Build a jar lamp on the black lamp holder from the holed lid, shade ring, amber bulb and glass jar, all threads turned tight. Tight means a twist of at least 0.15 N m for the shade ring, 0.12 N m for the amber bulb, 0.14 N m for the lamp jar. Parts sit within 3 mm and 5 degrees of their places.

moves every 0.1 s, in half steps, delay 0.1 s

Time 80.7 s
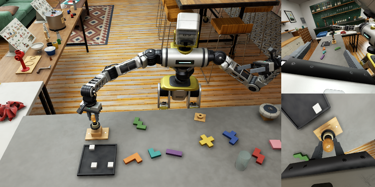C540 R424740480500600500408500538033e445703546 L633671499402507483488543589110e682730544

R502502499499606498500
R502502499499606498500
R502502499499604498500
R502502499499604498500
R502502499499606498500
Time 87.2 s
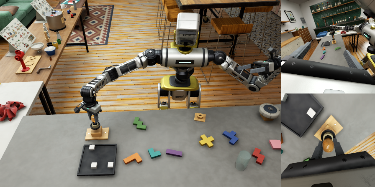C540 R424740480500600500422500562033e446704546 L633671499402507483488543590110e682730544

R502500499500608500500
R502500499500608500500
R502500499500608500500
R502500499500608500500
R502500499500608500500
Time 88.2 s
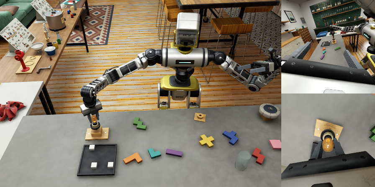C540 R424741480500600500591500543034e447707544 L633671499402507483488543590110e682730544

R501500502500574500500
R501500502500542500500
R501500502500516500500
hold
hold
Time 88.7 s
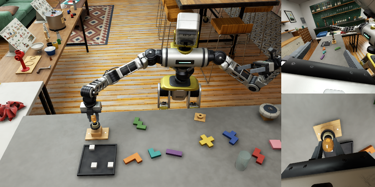C540 R424741480500600500600500500033e448708544 L633671499402507483488543590110e682730544

R501500502500502500514
hold
hold
hold
R499490498500500500504 L499506491502498499500
R500472500 L498518478507492496500
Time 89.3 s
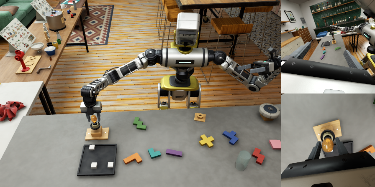C540 R424741480500600500600500499047e447708544 L633671499402507483488543590110e682730544

R502448499500496500507 L494534457513486494496
R502426499497488502500 L491548437518478491500
R506430494490468506500e490464506 L490560421521472489500
R511458491483444511500 L488568410526466488500
R514480489479428516505 L488574403527462490494
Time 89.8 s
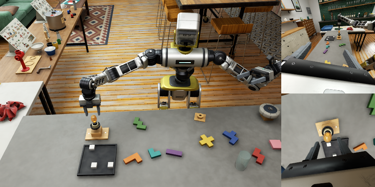C540 R425726479498600496599502511058e447702543 L631681486406517470476532592106e683730546

R516488488480422520500 L488576400527462490500
R516486488480424525500 L490576399525460491497
R516484488482424528500 L491574401523458492500
R516484488484426531505 L491574404522458493497e487498473
R516484488484428534500 L491574401520458494500e478506462
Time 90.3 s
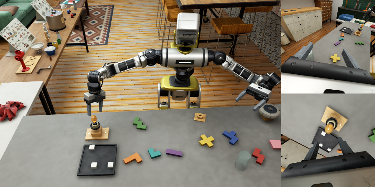C540 R429721476488596473565528570063e442702554 L628702459424535445446513583097e684726544

R516484488486428537500 L491574401519456497497e469510456
R515484490488430544500 L492574403518454498500e461516451
R515484490490432547504 L492572406515454497497e452518448
R516482488491434549500 L490570407513456499500
R516482488490436551503 L493564419510460501500
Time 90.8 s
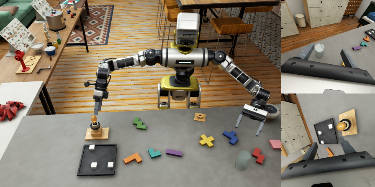C540 R433717473479584451493549587072e439700566 L625722433452549428418503557088e675730532

R517482489492440555500 L494560439507470500500
R517480489495442558500 L496550464504480500500
R517482489495446563500 L497538485
R515484490496452560504 L500526496
R513484491497458554500 L500512500
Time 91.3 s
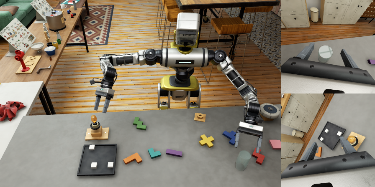C540 R437712470473569433431535564075e437696574 L624736419469554422407500536088e664734525

R510486494499468543500 L500504500
R507492496500480529500
R503496498499488517500
hold
hold
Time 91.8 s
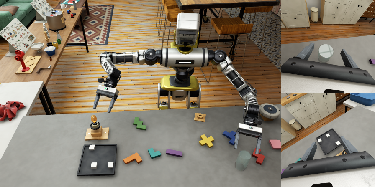C540 R440709468469555423407501537079e437694578 L624739419470554421407500536088e664735525

L497510488
L495520477500500500494
L496534479
L498546489500500500494
L500554496
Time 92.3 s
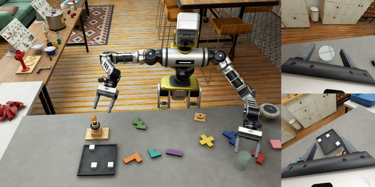C540 R440709468469555423407500537079e437694578 L623743415470554422407500536082e662735524

L499552498500500500497
L500542500
L500530500
L500516500
hold
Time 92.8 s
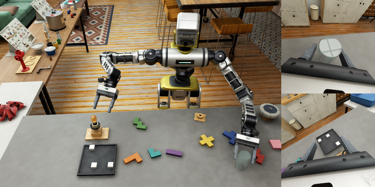C540 R440709468469555423407500537079e437694578 L623755414469554422407500536072e660739526

L500500500
hold
hold
L500500500500500500480
hold
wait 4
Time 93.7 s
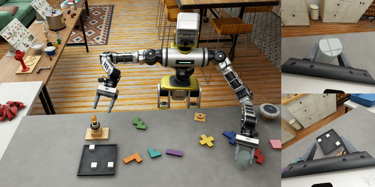C540 R440709468469555423407500537079e437694578 L623756415470554422407500536058e660739526

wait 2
L500490500
L500472500
L503444508498498501500
L505424526500496500500
L508412545500492500500
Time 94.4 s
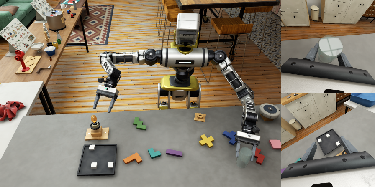C540 R440709468469555423407500537079e437694578 L624748416470554421406500535059e661738525

L511408565500488500500
L512410578500486500500
L514410581500486500500
L514410581500486500500
L511408581500486500500e522474505
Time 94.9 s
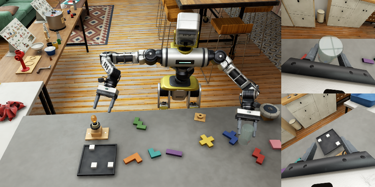C540 R440709468469555423407500537079e437694578 L627724435480554418403500524059e671733531

L511414576500488500500
R500500500 L511424569500488500500
L510440553500490500500
L507458536501494502500
L504476521501496502500
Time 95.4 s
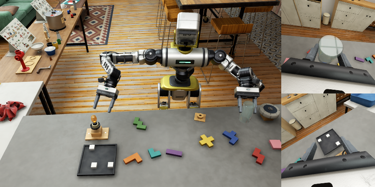C540 R440709468469555423407500537079e437694578 L629705452488553416401500514059e676725531

hold
hold
hold
B497500497
B490500489
B478500477
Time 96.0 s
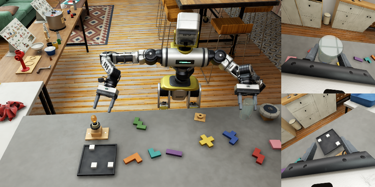C540 R440709468469555423407500537079e437694579 L630702455489554416401499512059e677724530

R499498506498500501500 L498496504499500498500 B467501465
B457502454
R499498506 B449503445
L498498501 B442503438
B438504433
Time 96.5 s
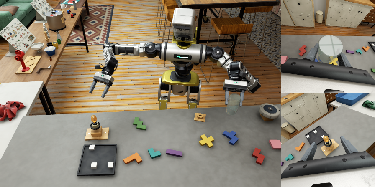C540 R427709507458555428414500550079e440694617 L612702466478554419404500527059e670724534

L499498503 B435504431
B435504431
B437504432
R500500500 B441504436
B447503443
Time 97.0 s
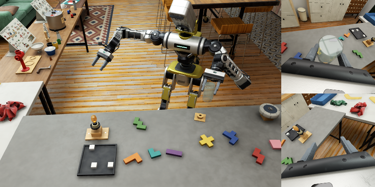C540 R418709582441555441429500571079e459693684 L586701494457554427414500551059e659724544

B455502451
B464502461
R500502496 B474501472
L501502497 B485500484
R498502494 L502502496 B497500493
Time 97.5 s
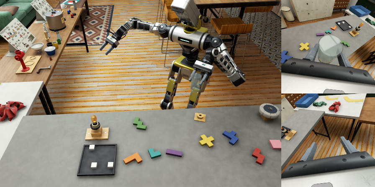C540 R423709630431555452443500582079e481693724 L573701515445553435424500565059e654724551

B509500491
B519500482
L496500500 B529499470
R497502502 B538498459
B547497450
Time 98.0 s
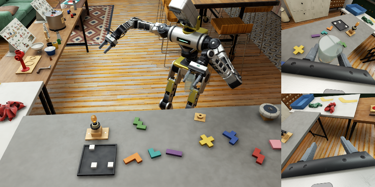C540 R418709636429555456448500585079e481694726 L561702512441553439428500569059e643724543

R498502501 B554497443
L497500499 B559497438
B563496433
B565496431
R499502503 B566496430
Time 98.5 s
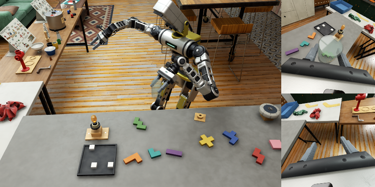C540 R398709652421555471466500594079e477694728 L514702502431554452443500582059e595724514

B564496432
B561496435
B556497441
B550497447
R500498500 B542498455
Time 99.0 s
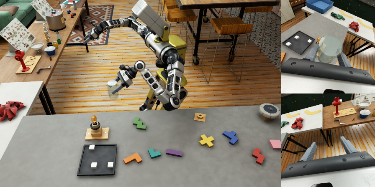C540 R377709679417555492491500600079e474693732 L451702504421554471466500594059e534724495

R500498500 B533499465
R502498499 B523500476
B513500487
R501498497 L506498498
R502498499
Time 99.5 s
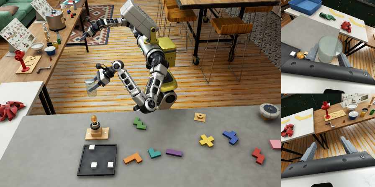C540 R368709695417555504505500600079e472694734 L417702511418554482479500598059e503724491

L502498499
hold
hold
hold
hold
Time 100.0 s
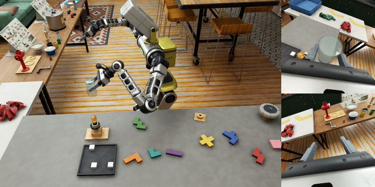C540 R369709695416555504505500600079e472694734 L417702511417554482479500598059e504724491

L504502483500506500500
L509504463500512500500
L516506440501520497500
L520506423501526497500
L523506407500530500500e566500491
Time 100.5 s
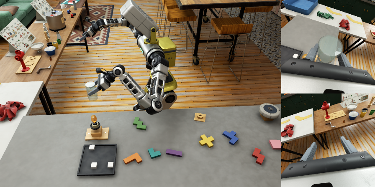C540 R368709695416555504505500600079e472694734 L420703501417555492491500600059e512723489

L525508403498532501500e547508499
L522516417498528501500
L515524438500520500500
L507528467500510500500
L503528491
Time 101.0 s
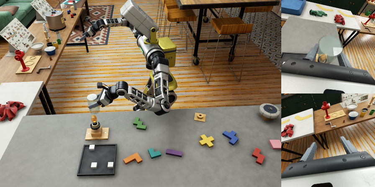C540 R368709695416555504505500600079e472694734 L425707480417554513515500599059e523724488

L501518502
L499508503
L500502500
L500500500
hold
hold
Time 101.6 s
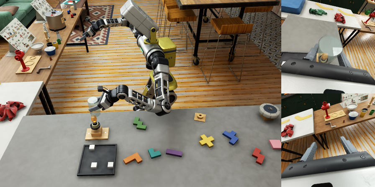C540 R368709695416555504505500600079e472694734 L425711480417554513515500599059e525726489

L489502502
L481508503
L479510504
L483508504
L491516501
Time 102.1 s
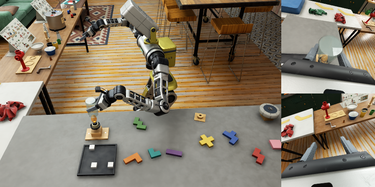C540 R368709695416555504505500600079e472694734 L422713480417554513516500599059e523726489

L497526499
L500540500
L501546502
L501548502
L500546500
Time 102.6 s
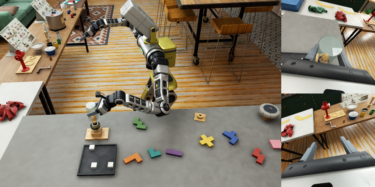C540 R368709695416555504505500600079e472694734 L421722480417554513515500599059e524730491

L500538500
L500524500
L500512500e497510507
hold
L500500500
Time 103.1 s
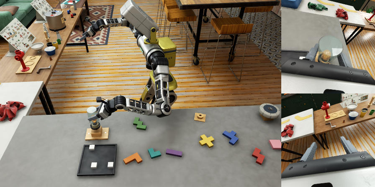C540 R368709695416555504505500600079e472694734 L421730480417554513515500599059e526735494

hold
hold
L501508502
L501516502
L500520500
L500520500
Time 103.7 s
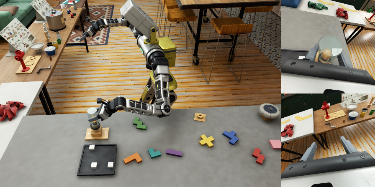C540 R368709695416555504505500600079e472694734 L421732481417554513515500599059e526736494

L500516500
L500512500
hold
hold
hold
L500500500
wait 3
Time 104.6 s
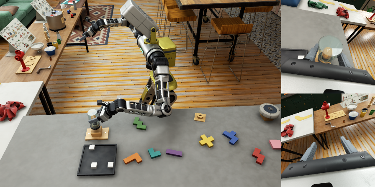C540 R368709695416555504505500600079e472694734 L421735480417554513515500599059e527737495

L500500500500500500513
hold
hold
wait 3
L500500500500500496500
L501502502497502485500
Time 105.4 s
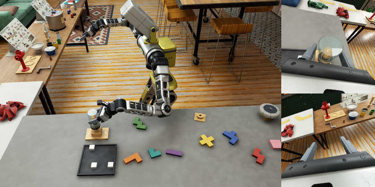C540 R368709695416555504505500600079e472694734 L421735480417554513515500599072e527737495

L503502501495502474500
L504500500494500461500
L506498498492500450500
L506496498490500444500
L508496497492492443500
